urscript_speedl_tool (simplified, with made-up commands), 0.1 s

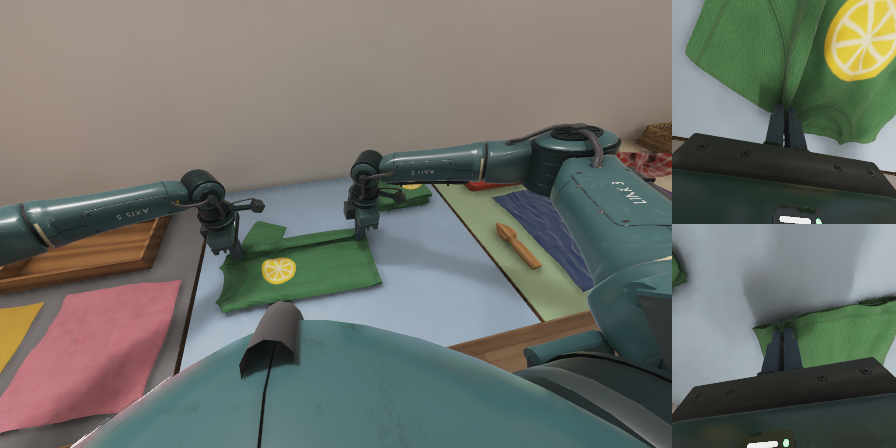R 65 480 397, -1 100 -1, 21 0 -98, 4. L -253 481 333, 0 100 0, 22 0 -98, 4. Base. Head -12 48. Camera 507, 0 74 67, 100 0 0

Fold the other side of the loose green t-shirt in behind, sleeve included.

right: speedl(in_tool([0.008, 0.045, -0.076, 0.00, 0.00, 0.00]), a=5)
right: rq_move(255)
left: speedl(in_tool([-0.001, 0.047, -0.079, 0.00, 0.00, 0.00]), a=5)
left: rq_move(255)
set_base([0.000, 0.000, 0.00])
set_head([0.00, 0.00])
